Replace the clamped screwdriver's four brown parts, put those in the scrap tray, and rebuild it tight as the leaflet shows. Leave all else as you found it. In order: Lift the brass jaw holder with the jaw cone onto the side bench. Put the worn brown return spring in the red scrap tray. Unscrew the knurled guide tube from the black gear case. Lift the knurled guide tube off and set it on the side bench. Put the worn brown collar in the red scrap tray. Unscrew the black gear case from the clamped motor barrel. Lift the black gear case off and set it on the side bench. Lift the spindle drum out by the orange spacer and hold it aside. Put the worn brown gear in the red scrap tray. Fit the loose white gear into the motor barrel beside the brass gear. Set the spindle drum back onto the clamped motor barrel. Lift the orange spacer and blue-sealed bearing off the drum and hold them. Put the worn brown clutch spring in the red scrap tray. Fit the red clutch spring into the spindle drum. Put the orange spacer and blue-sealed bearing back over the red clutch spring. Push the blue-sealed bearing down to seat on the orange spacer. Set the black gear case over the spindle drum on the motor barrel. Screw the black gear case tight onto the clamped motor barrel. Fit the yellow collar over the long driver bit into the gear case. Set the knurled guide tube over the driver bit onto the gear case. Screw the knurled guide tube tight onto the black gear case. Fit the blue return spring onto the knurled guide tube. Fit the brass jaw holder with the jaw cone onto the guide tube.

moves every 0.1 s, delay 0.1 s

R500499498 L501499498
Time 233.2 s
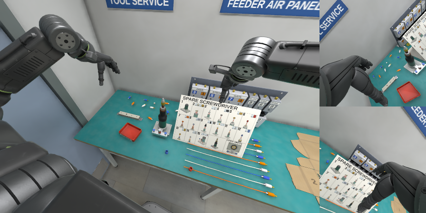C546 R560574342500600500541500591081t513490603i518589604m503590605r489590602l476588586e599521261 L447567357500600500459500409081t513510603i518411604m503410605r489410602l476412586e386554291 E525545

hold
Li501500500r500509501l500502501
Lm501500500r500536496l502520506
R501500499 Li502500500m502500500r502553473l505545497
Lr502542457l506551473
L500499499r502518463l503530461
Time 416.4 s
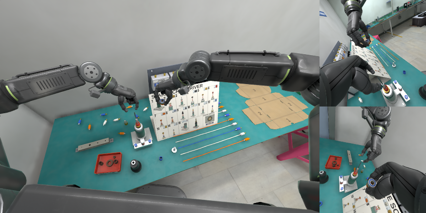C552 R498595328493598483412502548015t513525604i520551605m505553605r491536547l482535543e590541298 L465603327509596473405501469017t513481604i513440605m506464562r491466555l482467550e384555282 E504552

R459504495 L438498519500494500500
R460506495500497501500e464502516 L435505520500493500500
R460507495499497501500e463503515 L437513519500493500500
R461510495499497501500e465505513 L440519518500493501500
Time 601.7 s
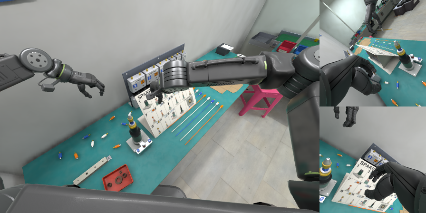C552 R496595334500600500456500590028t512519604i520559605m506560605r492534556l482533550e582541302 L429595338500600500410500457031t512483604i520439605m505439605r491466555l482468550e375547263 E504552

hold
hold
hold
hold
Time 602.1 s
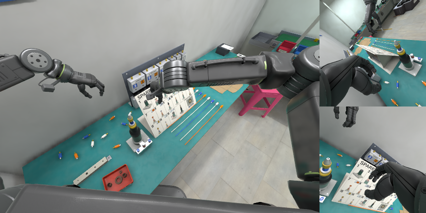C552 R496595334500600500456500590028t512519604i520559605m506560605r492534556l482533550e582541302 L429595338500600500410500456031t512483604i520439605m505439605r491466555l482468550e375547263 E504552

hold
hold
hold
hold
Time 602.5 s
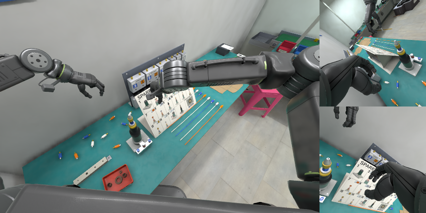C552 R496595334500600500456500590028t512519604i520559605m506560605r492534556l482533550e582541302 L429595338500600501410500456031t512483604i520439605m505439605r491466555l482468550e375547263 E504552

done
